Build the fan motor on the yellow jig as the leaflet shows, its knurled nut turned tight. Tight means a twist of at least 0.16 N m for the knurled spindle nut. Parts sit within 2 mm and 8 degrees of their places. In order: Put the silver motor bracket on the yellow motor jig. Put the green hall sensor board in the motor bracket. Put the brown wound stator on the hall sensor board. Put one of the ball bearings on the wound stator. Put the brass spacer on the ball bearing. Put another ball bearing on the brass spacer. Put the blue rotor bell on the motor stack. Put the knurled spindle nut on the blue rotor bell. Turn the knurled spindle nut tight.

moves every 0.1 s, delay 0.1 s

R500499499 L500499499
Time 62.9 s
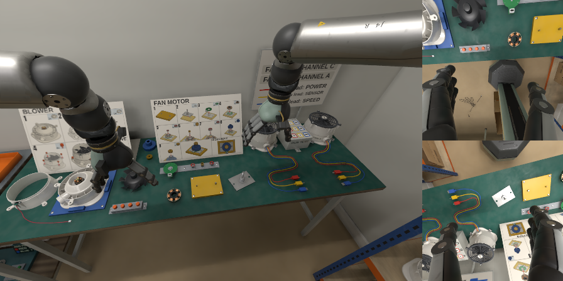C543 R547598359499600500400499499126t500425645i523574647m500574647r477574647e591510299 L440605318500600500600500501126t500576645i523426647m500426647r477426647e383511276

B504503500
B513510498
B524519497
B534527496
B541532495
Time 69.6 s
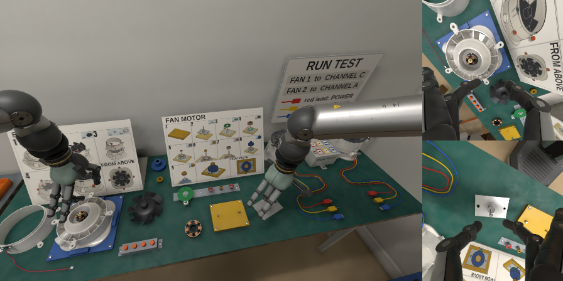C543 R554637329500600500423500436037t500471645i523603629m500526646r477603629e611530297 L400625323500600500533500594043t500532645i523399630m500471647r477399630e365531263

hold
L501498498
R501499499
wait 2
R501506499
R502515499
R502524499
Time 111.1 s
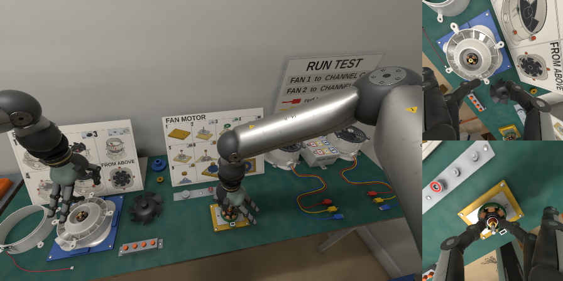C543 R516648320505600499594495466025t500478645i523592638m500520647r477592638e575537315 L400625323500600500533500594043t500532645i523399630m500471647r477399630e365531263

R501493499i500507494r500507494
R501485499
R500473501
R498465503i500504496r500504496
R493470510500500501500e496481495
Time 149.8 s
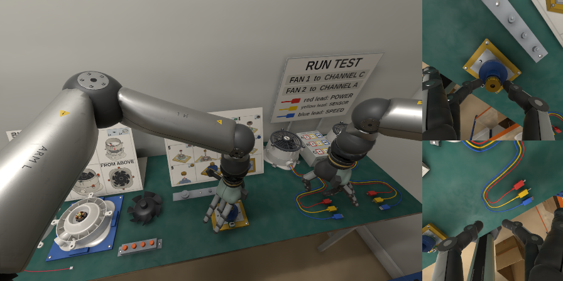C543 R590630328500600500594500467034t500473645i523602629m500525647r477602629e631532274 L515643321500600500557500582036t500528645i523403634m500474647r477401632e449539315

R499499499 L499499499500446501500i500494495e503502500
L500499499500446500500e501500500
L500499499500445500500i500497498e501499500
L499499499499446500500i500498498
L499499499500446500500i500499499e501501500
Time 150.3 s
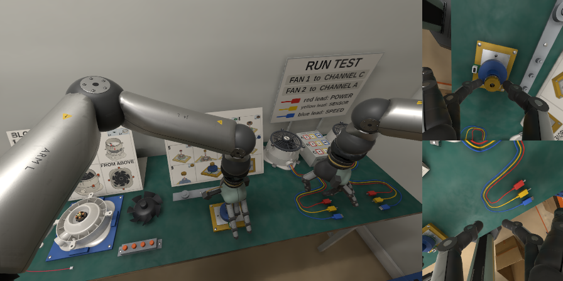C543 R590631328500600500594500467034t500473645i523602629m500525647r477602629e631532274 L515643321500600500459500591036t500528645i523399631m500474647r477401632e448541316

L499500499500445500500e501501500
L500499499499446500500e504497499
L500499499499445500500
L499499500500445500500e501500500
L498500500500448500500t500499500m500502500r500496497e501500500
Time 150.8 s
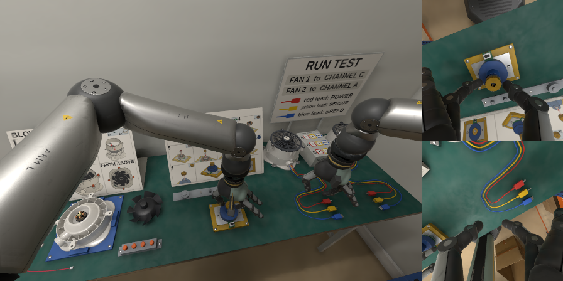C543 R590631328500600500594500467034t500473645i523602629m500525647r477602629e631532274 L515643321500600500401500511036t500528645i523398630m500474647r477401632e448542316

L499499499500456500500t500496500m500505500
L499499499500469500500e501502500
L499499499500484500500t500496500m500505500
Lt500496500m500505500
Lt500501500m500505500
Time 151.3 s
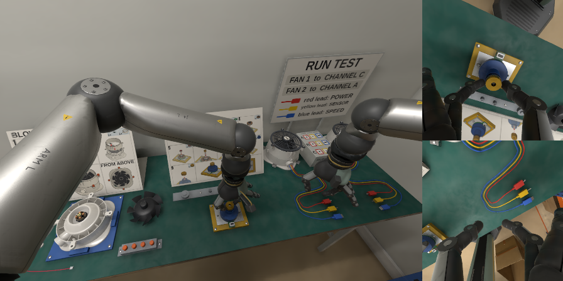C543 R590631328500600500594500467034t500473645i523602629m500525647r477602629e631532274 L515643322500600500412500453028t500525645i523398630m500479647r477398629e448542316

L499500499500502500500t500499500m500501500e503496499
L499500498500514500500t500488496i500502502m500517493r500502502e505490498
L499499498500529500500t500476491i500505504m500533483r500505505
L499499498500543500500t500469485i500506505m500543472r500506505e506487497
L499499499500552500500t500474488i500506505m500539477r500507505
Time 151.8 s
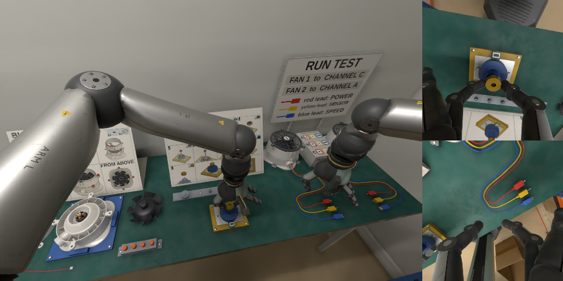C543 R590631328500600500594500467034t500473645i523602629m500525647r477602629e631532274 L515643321500600500403500474023t500523644i523399631m500482646r477399630e449539315

L499499499500556499500t500472486i500506505m500542474r500506505
L499499499500557499500i500506505r500507505
L498499499501557500500i500507505r500507504
L498499499501557500500r500507504
L498499499501557500500r500507504
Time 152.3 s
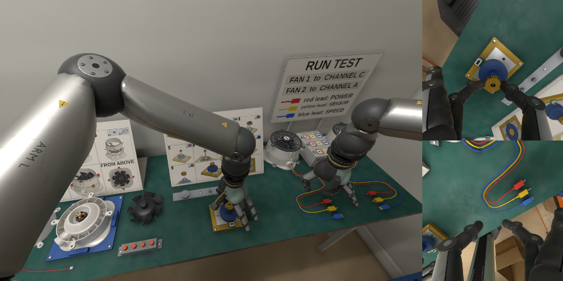C543 R590630328500600500594500467034t500473645i523602629m500525647r477602629e631532274 L515643321500600500437500577022t500521644i523409639m500482646r477411639e453531313

L498499499500557499500i500503502r500507504e510484493
L498499500500557500500
L498499500501556500500t500473487r500506503
L498499500501557499500
L498499500501557499500r500504502e507492495
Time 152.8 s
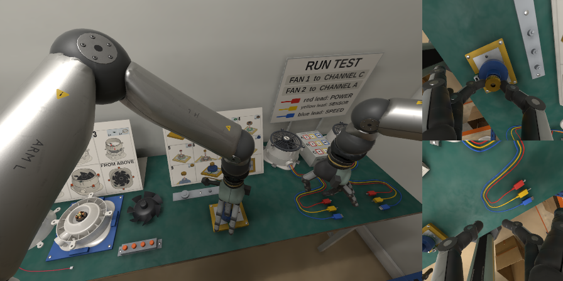C543 R590630328500600500594500467034t500473645i523602629m500525647r477602629e631532274 L515643321500600500539500592022t500521644i523413641m500482646r477419644e458523309

L498499501501556500500e504497498
L498499501500557500500e502501500
L498499501500557499500e501501500
L499499501501556499500e500501500
L499499501501556499500e499502501
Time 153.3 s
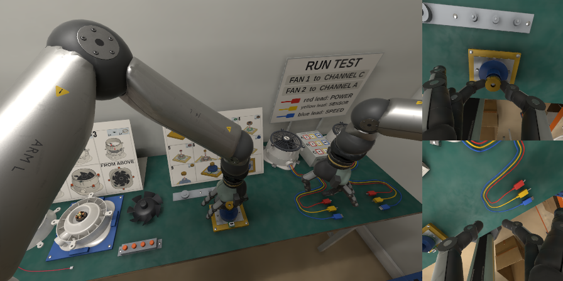C543 R590631328500600500594500467034t500473645i523602629m500525647r477602629e631532274 L515643321500600499600500509022t500521644i523413641m500482646r477422645e460520308

L499499501501556499500e500503501
L500500501500558499500e501502501
L500500501500558499500e501502501
L500500501500557499500e503499499
L501500501501554499500t500479491m500533482
